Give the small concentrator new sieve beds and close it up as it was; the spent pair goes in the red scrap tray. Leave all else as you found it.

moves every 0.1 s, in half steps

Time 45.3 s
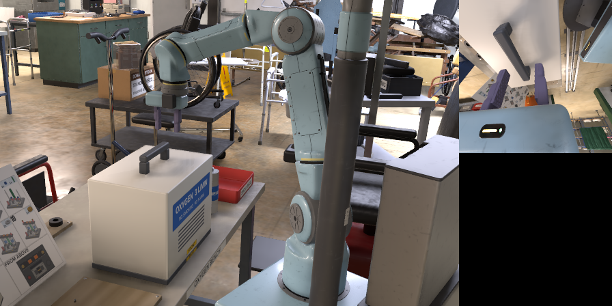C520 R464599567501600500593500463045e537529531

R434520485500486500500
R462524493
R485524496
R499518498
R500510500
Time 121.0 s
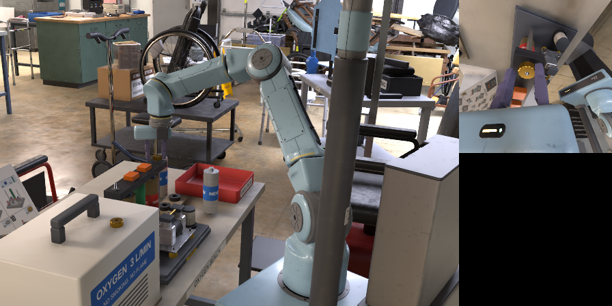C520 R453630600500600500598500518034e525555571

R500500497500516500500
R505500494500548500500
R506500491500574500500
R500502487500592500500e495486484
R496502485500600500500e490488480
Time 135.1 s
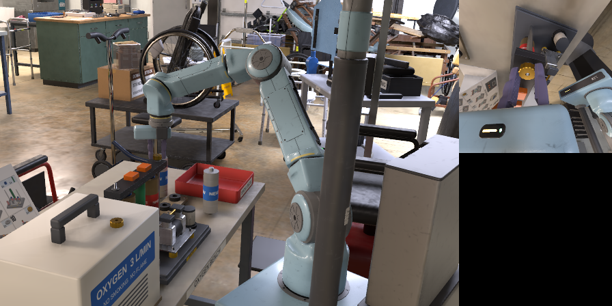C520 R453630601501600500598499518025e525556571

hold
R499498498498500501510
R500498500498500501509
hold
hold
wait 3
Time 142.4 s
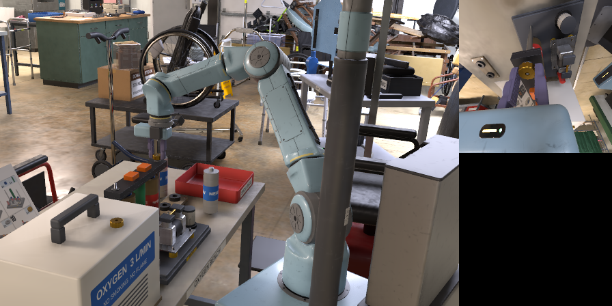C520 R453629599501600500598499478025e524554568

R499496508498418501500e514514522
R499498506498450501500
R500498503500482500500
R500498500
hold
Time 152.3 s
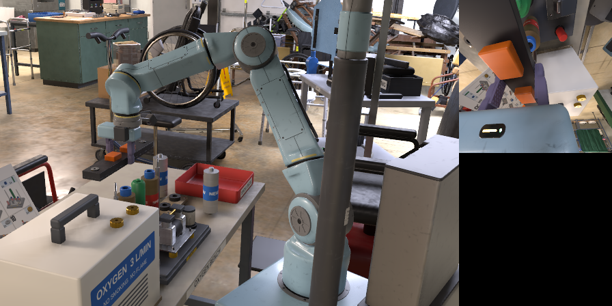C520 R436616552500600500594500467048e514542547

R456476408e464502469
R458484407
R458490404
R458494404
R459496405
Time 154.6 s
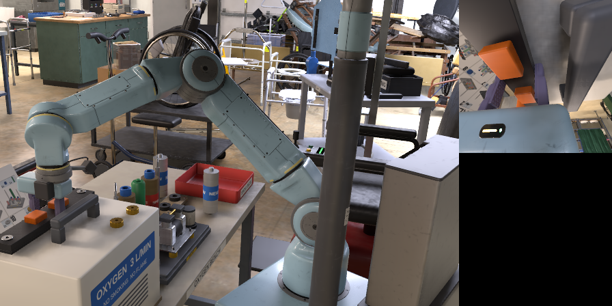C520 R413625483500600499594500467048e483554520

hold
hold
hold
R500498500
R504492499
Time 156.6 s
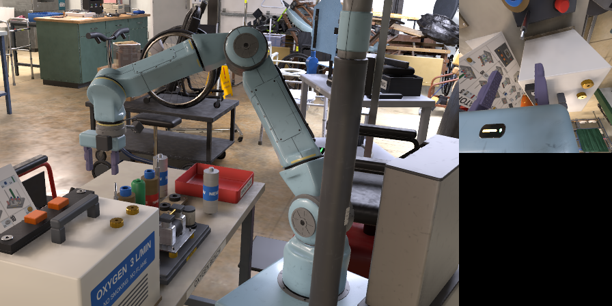C520 R432619537500600500594500467060e509542541

R539558576e523506538
R537558570e520510537
R531552559e515512534
R525544544
R514534525
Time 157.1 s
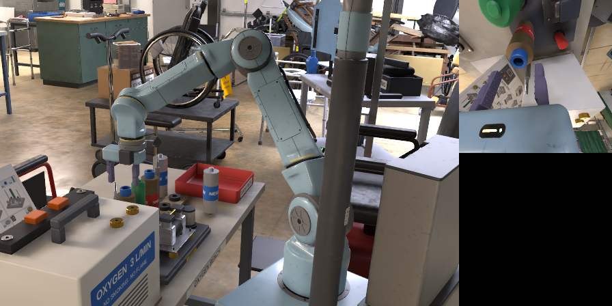C520 R441633553500600500594500467060e514545550

R504526509
R501516502
R500508500
hold
hold
hold
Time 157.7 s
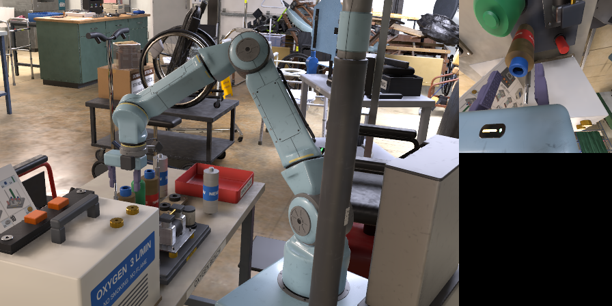C520 R441636553500600500594500467060e513546552

R500516500
R500532500
R498540501
R498536501
R497524502
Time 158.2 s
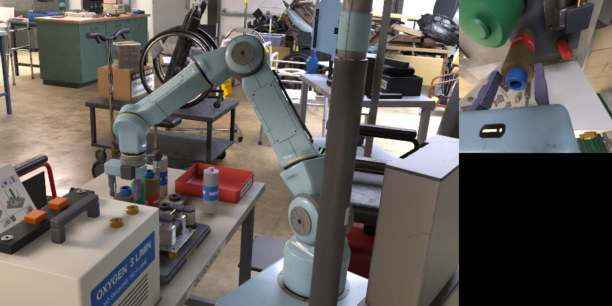C520 R441643554500600500594500467060e510549554

R494510502
R496502501
hold
hold
R500500500500500500460
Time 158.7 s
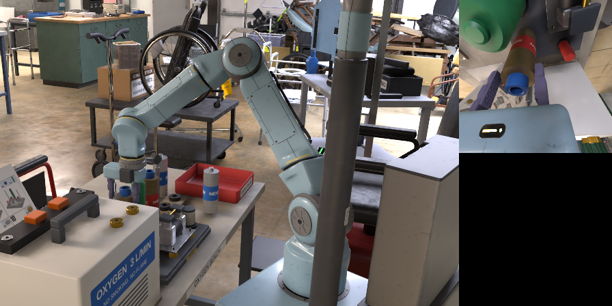C520 R440645554500600500594500467060e509550554

R500500500500500500460
R500500500500500500460
R500500500500500500460
R500500500500500500490
R500500500500500500490
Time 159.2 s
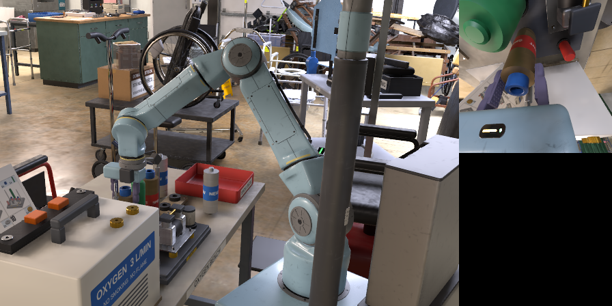C520 R440645554500600500594500467049e509550554

R500498500500500500490
R500488500
R500474500
R500452500
R502430499
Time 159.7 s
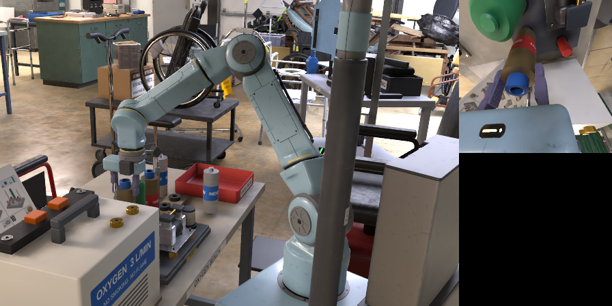C520 R440637554500600500594500467049e511548553

R508410497
R514396495
R524392495
R534396499
R548410514e559464469
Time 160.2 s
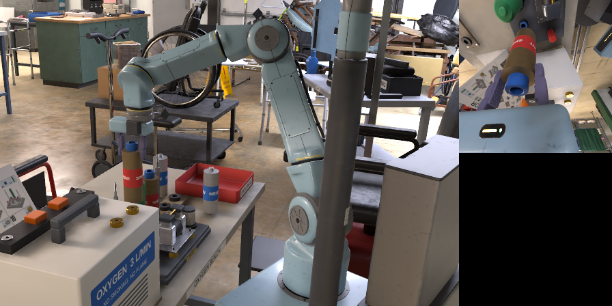C520 R447610553500600500594500467049e523537543

R555426534
R557446560
R557464580
R553480595
R548488601
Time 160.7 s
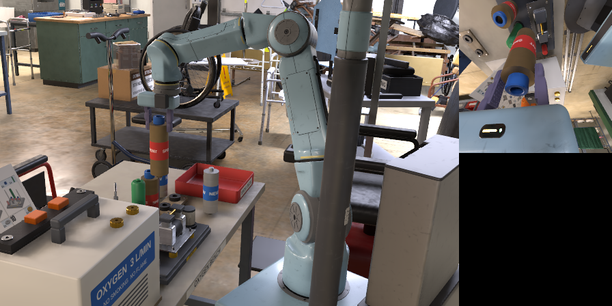C520 R462599572500600500594500467049e535533541

R543496601
R542500603
R541502605
R539504606
R537506602
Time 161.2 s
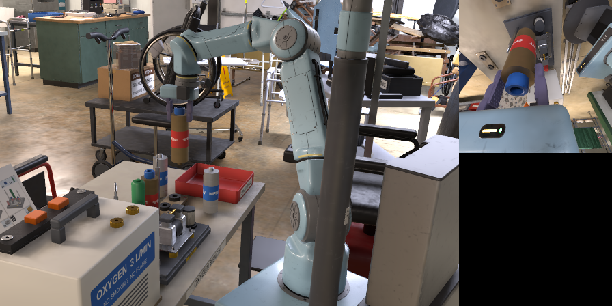C520 R474600601501600500594499467049e538538552

R539508603e510534557
R538510601501500502500
R539514603
R541518602
R541524599
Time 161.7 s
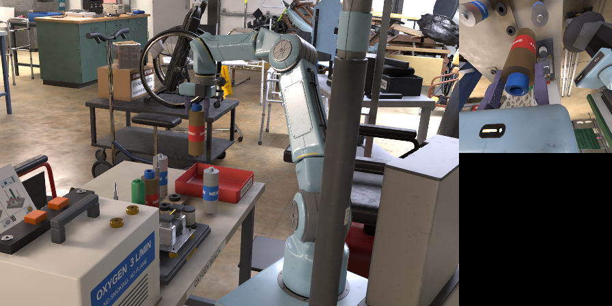C520 R485604628500600500594500467049e540548567

R542532593
R544540589
R548552584
R546560575
R547572567
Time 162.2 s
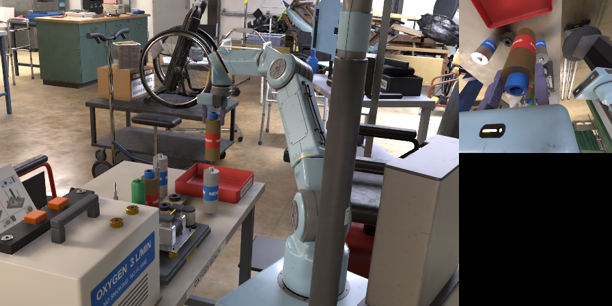C520 R498618651500600500594500467049e541562581

R546580555
R543586545e529552538
R540592537e529550536
R530592527
R522588516
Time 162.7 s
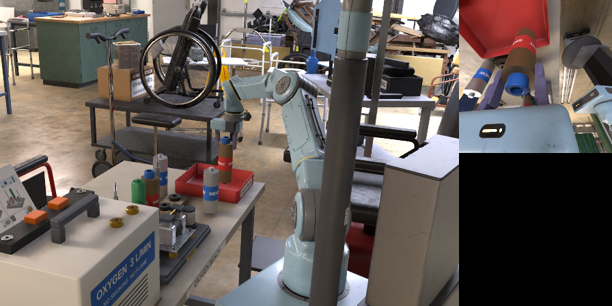C520 R508643662501600500594499467049e547576591

R513568508
R505544504
R500526500
R500516500
R500506500
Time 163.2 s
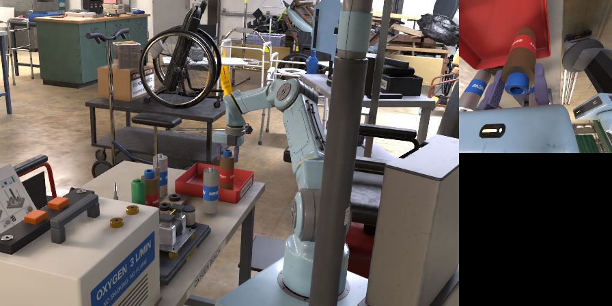C520 R510653663500600500594500467049e548581594

hold
hold
R500498500
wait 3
R500500500500500500510
R500500500500500500508
hold
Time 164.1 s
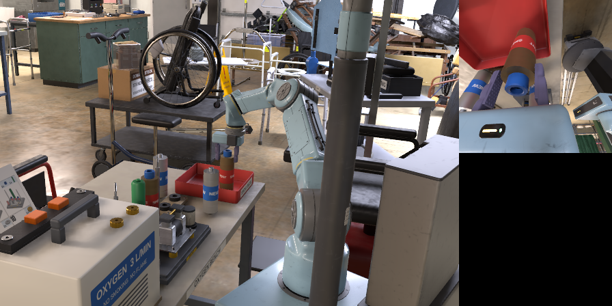C520 R510653663501600500594500467057e548581594

hold
R500498500
R503492498
R503484498
R502472499
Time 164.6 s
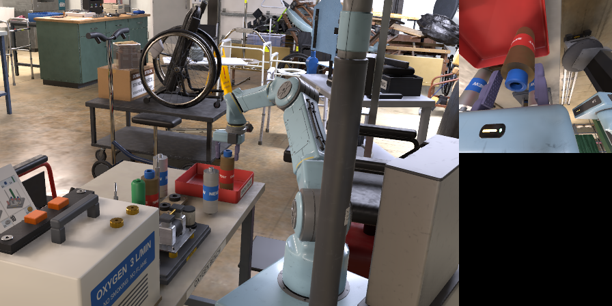C520 R510650662501600500594500467057e548580593

R497470502
R491484504
R485500506
R486504505
R492500503
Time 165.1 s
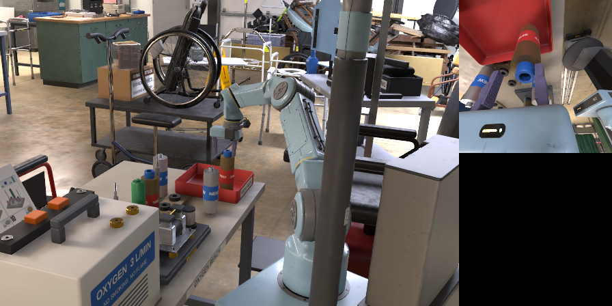C520 R507648663501600500594500467057e546580593

hold
hold
hold
R500500500500500500467
hold
hold
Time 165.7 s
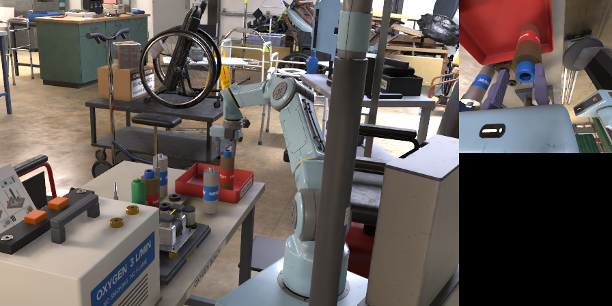C520 R507648664501600500594500467039e545581593

hold
hold
hold
R500498500
R500488500500500500494
R498478497
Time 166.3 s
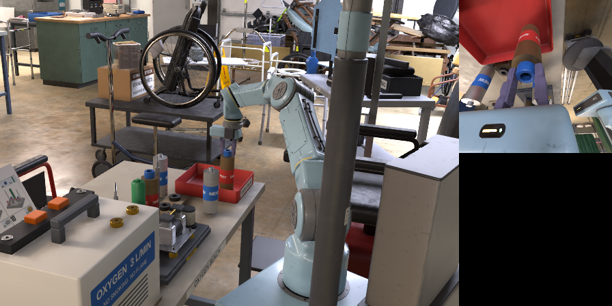C520 R507647664501600500594500467028e545580593

R496470491
R490466477
R484458455
R475456434
R467460420
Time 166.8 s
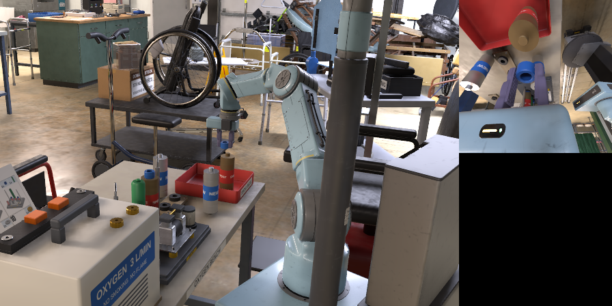C520 R503637654500600501594500467028e546569587

R463474413
R462492409e509450461
R465510414
R471522427
R479526448
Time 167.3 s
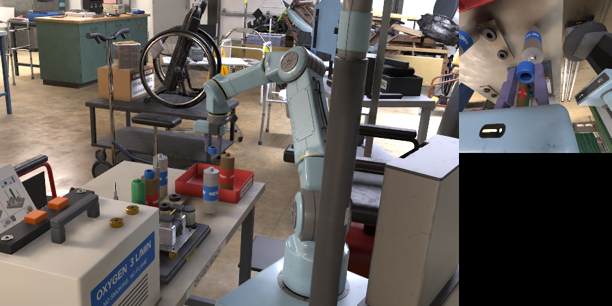C520 R494636632500600500594500467028e547557577

R490528473
R497524492
R499516498
R500508500
R500504500
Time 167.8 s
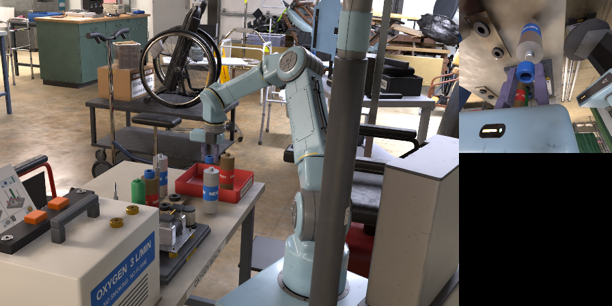C520 R492641628500600500594500467028e546557578

hold
hold
hold
R504514502
R508526504
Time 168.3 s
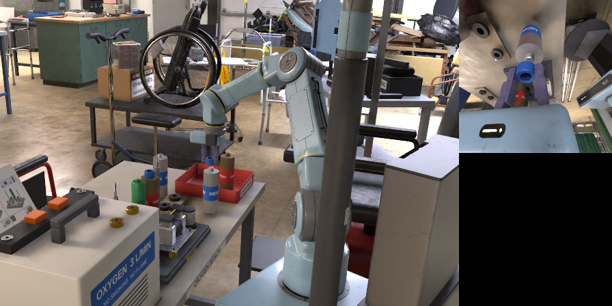C520 R493643628500600500594500467028e547558578

R507528502
R503520500
R500516500
R500516500
hold
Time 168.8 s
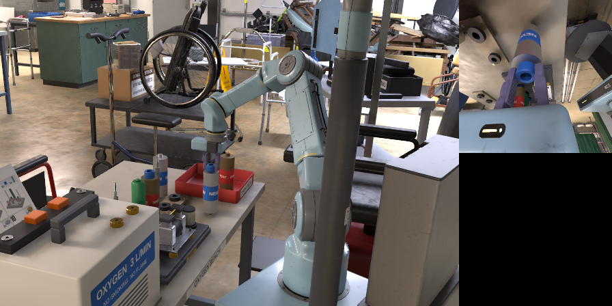C520 R493649629500600500594500467028e547560580

hold
hold
R500500500500500500532
hold
hold
hold
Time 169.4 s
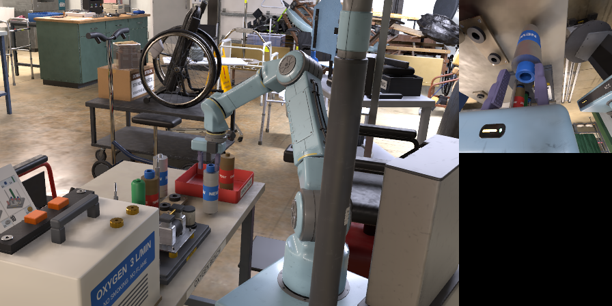C520 R493649629500600500594500467051e547560580

hold
hold
R506500498
R520500493
R522502493
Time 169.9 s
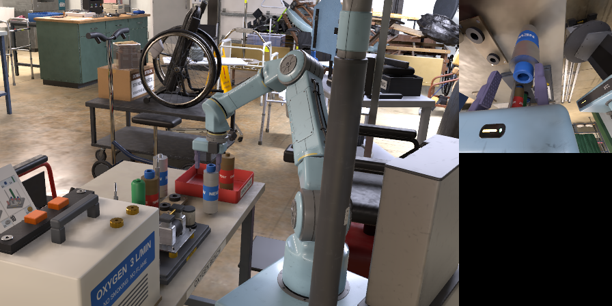C520 R495649628500600500594500467060e548559580

R512508496
R502516499
R500526500
R497524500
R494514502
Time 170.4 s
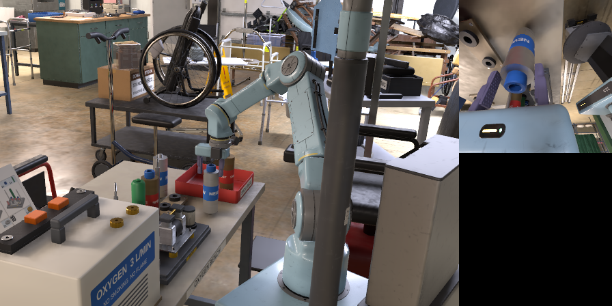C520 R496653628500600500594500467060e548561581

R494504502
hold
hold
hold
R500500500500500500460
R500500500500500500460
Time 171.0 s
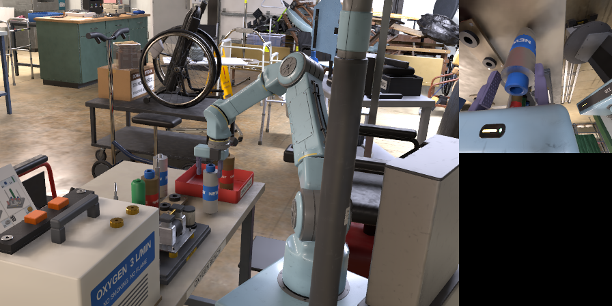C520 R496654628500600500594500467058e548561581

R500500500500500500460
R500500500500500500460
R500500500500500500490
R500500500500500500490
R500494500500500500490
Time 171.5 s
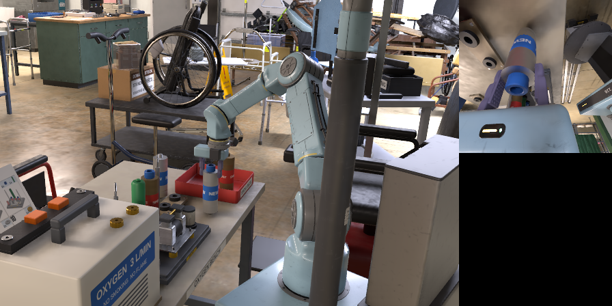C520 R496654628500600500594500467049e548561581

R500482500
R498468497
R497462492
R488458477
R475458454
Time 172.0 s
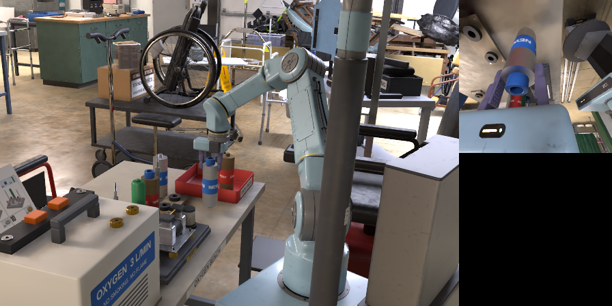C520 R495646626500600500594500467049e548557577

R464454432e494464465
R460450423e491460457
R457446419
R455446416
R456444418
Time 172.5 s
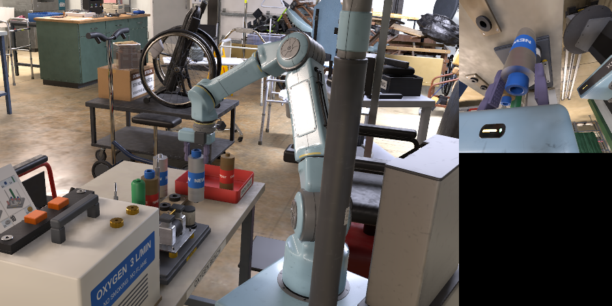C520 R483633605500600500594500467049e544546565

R457442419
R460438423
R463434423
R462432426
R462432426
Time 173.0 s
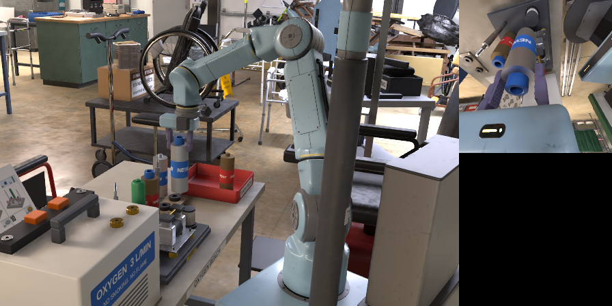C520 R472616584500600500594500467049e540536550

R458438424
R456448421
R445458419e478494477
R437468419
R433488433
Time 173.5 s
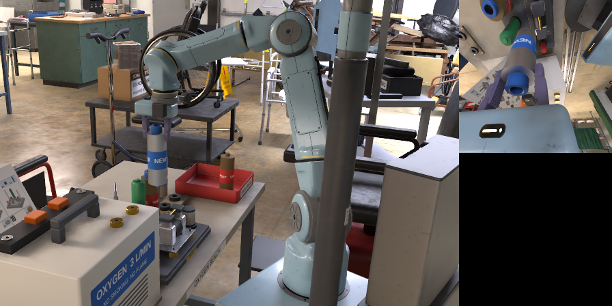C520 R458603562500600500594500467049e534533541

R431508451
R437534469
R445562483
R460584493
R475596496
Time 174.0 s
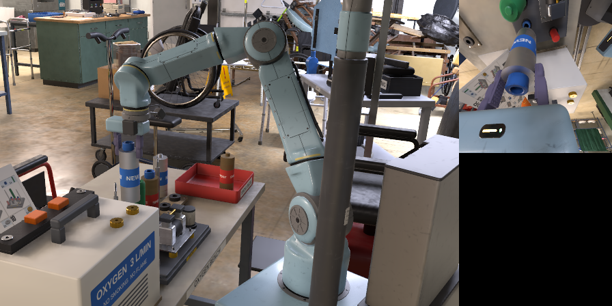C520 R442615554500600500594500467049e520540547

R486596498
R493588500
R498568501e478526527
R501546502
R503526500
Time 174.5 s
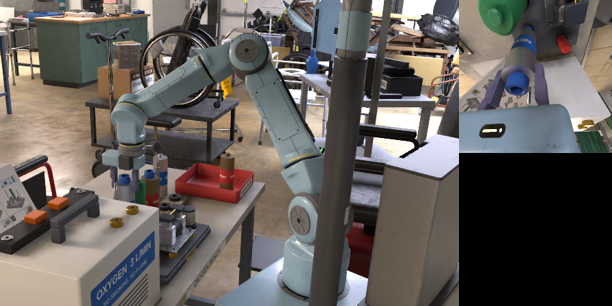C520 R440637554500600500594500467049e512548554

R500514500
R500506500
hold
hold
hold
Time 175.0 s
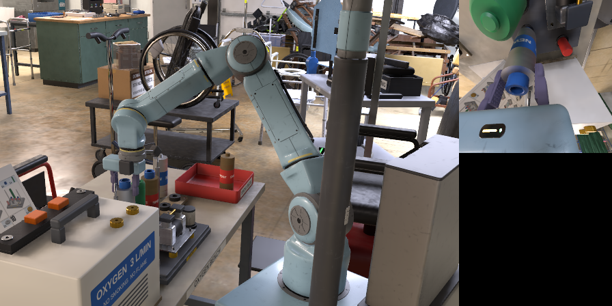C520 R440639554500600500594500467049e511549555

R501508502
R501518502
R500520500
R500514500
R502512499
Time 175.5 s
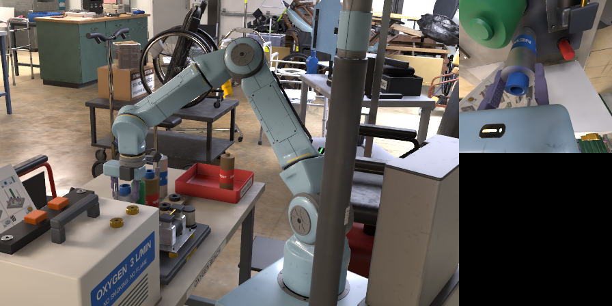C520 R440643554500600500594500467049e510550556

R502512499
R500508500
hold
hold
R500498500
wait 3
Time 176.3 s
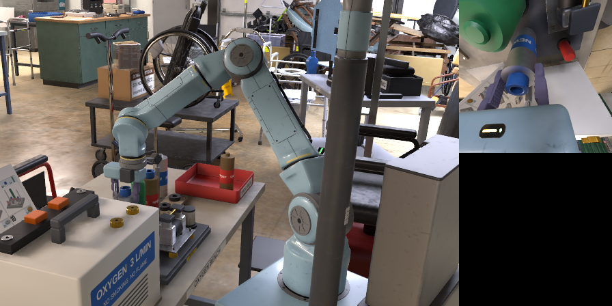C520 R440644554500600500594500467049e510551556

R500500500500500500511
hold
hold
hold
R500498500
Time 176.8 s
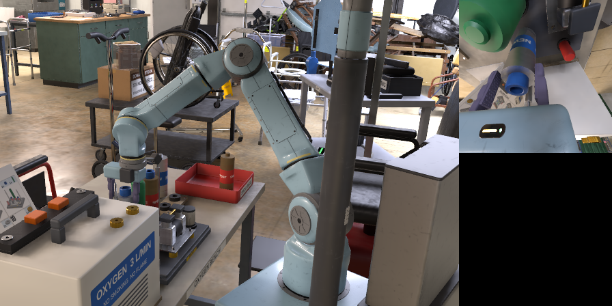C520 R440644554500600500594500467060e510551556

R504492499
R507478500
R506458501502500499500
R506448508504500499500
R514450525510500497500
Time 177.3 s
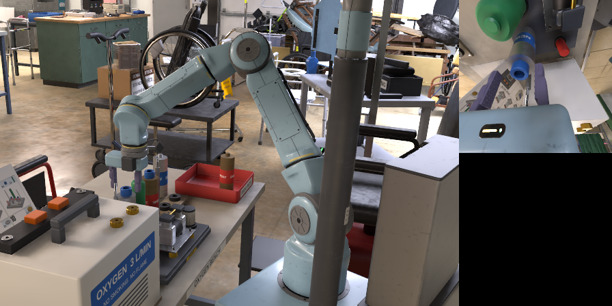C520 R442635555500600502594501467060e513547553

R523462548517500492500
R534476572523500490500
R537488587527500490500
R535500596530500490500
R522508593528498491500
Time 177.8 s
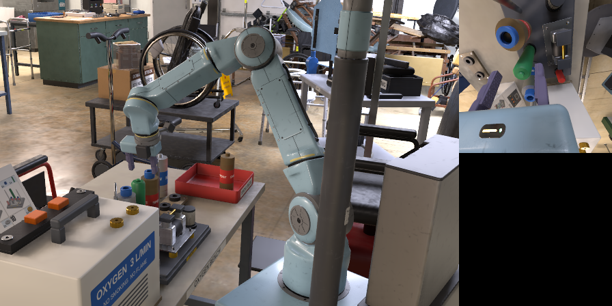C520 R451631577509596525594500467060e517543550

R515510576520498493500
R509512553512500496500
R505518526e498512517
R502520509
R501516502
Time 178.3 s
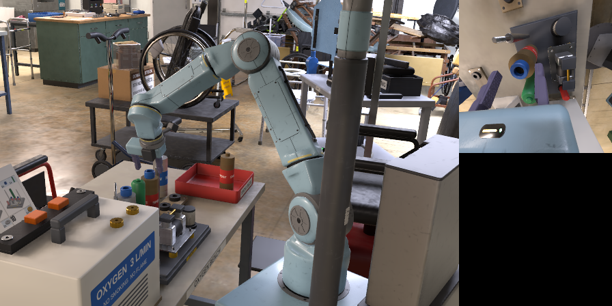C520 R453635586512594532594500467060e515546553

R499508498
hold
hold
hold
R500516500
R500532500
